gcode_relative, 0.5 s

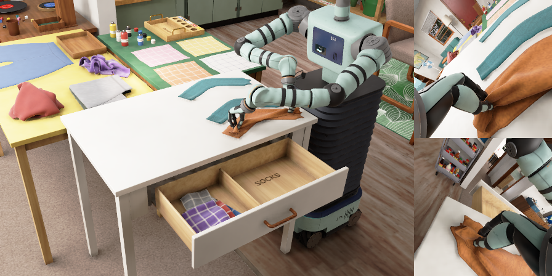R 354 71 871, 0 0 -100, 48 88 0, 0, tips 13 31 106, 17 42 105, 3 40 106. L 640 50 872, 0 0 -100, -45 89 0, 0, tips 13 -28 106, 17 -41 105, 5 -41 106. Base. Camera 1619 1310 1853, -46 -70 -55, -84 54 2

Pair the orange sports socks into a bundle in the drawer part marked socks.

T1 G91 G1 X0.1 Y0.3 Z-3.4 A0.0 B0.0 C0.0 S54.1
T1 M100 (thumb) -2.9 -52.9 9.3
T1 M100 (index) 1.2 46.0 8.3
T1 M100 (middle) -0.4 38.9 3.4
T2 G91 G1 X-0.3 Y-0.5 Z-3.7 A0.0 B0.0 C0.0 S55.0
T2 M100 (thumb) -3.0 50.7 9.2
T2 M100 (index) 1.3 -47.6 7.5
T2 M100 (middle) -0.8 -41.1 3.9
